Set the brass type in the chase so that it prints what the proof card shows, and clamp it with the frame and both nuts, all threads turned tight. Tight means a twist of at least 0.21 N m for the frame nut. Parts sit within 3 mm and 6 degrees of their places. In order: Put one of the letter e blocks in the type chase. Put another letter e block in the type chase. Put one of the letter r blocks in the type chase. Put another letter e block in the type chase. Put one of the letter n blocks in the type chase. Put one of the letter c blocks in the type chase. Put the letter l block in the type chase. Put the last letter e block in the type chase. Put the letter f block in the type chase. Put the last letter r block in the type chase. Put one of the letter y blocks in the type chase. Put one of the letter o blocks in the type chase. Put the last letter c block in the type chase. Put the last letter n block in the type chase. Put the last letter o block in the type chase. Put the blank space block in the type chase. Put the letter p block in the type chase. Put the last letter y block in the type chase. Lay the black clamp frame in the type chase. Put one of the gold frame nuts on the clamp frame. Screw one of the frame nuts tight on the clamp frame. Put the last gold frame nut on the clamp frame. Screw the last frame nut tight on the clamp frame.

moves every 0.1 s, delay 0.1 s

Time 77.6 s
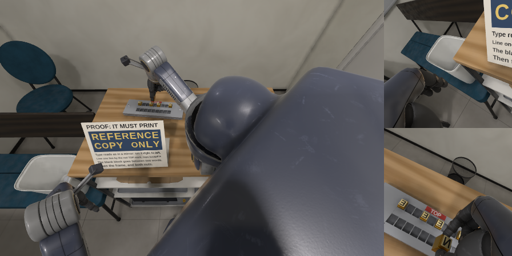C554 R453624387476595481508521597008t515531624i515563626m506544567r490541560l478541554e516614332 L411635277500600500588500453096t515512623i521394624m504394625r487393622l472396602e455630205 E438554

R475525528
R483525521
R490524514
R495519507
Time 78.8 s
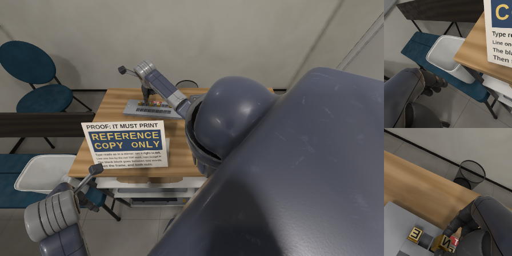C554 R441644401475595482506520598008t516530625i515563626m506544567r490541560l478541554e509612334 L411635276500600500588500453096t515512623i521394624m504394625r487393622l472396602e455630205 E438554

R501508499
R500505499
R500503499
R503501500
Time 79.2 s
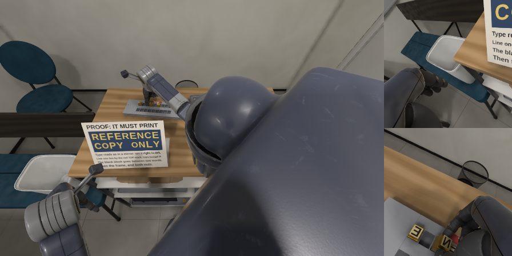C554 R440648401474595482505519598008t515531625i515563626m506544567r490541560l478541554e510613333 L411635276500600500588500453096t515512623i521394624m504394625r487393622l472396602e455630205 E438554

R504499501501500499500
R501499499505500493500
R497500497509500487500
R495501496509500485500
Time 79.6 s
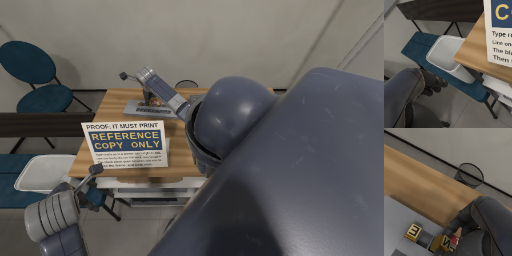C554 R441648402484598489506512599008t516530625i516563625m506544567r490541560l478541554e508613333 L411635276500600500588500453096t515512623i521394624m504394625r487393622l472396602e455630205 E438554

R494503496507500485500
R496503497504500491500
R498502498501500497500
hold
